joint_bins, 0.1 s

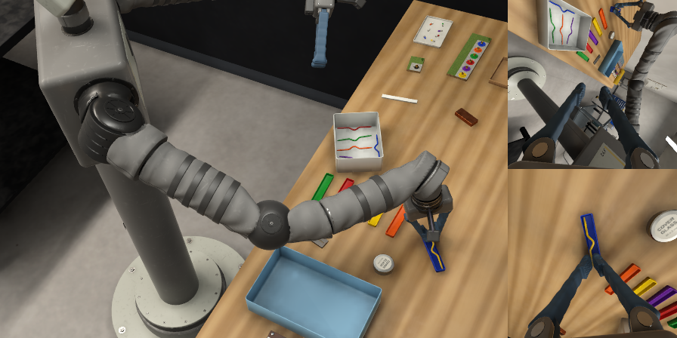R joints 57 42 -47 59 89 -100 -45, 668 -453 29, 17 0 -99, -98 12 -17, 2. L joints 66 20 -50 74 -108 112 -2, 547 -17 244, -34 -73 -59, -10 -60 79, 30. Camera 194 -1144 1307, 8 62 -78, 96 -26 -11

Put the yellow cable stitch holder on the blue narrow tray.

128 128 128 128 128 128 128 0 128 128 128 128 128 128 128 62
